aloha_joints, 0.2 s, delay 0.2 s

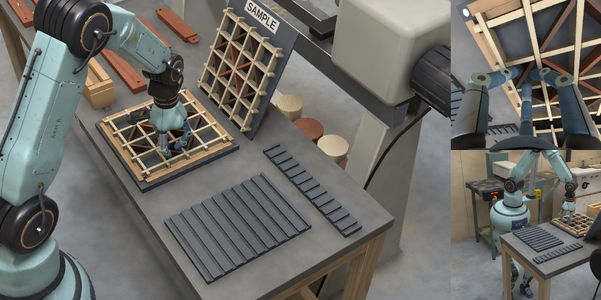R joints -24 22 113 -8 39 -13, 384 178 47, -2 -3 -100, 73 69 -3, 22, tips 0 -23 147, 14 9 145, -14 10 145. Torso joints 244. Base. Camera -65 -781 1092, 38 59 -71, 84 -55 -1
[-0.427, 0.379, 1.968, -0.136, 0.680, -0.227, 0.15, 0.000, -0.023, 0.147, 0.014, 0.009, 0.145, -0.014, 0.010, 0.145, 0.244, 0.000, 0.000, 0.000]

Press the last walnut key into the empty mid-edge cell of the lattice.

[-0.442, 0.282, 1.973, -0.126, 0.772, -0.228, 1.00, 0.000, -0.081, 0.147, 0.073, 0.042, 0.145, -0.071, 0.041, 0.146, 0.244, 0.000, 0.000, 0.000]
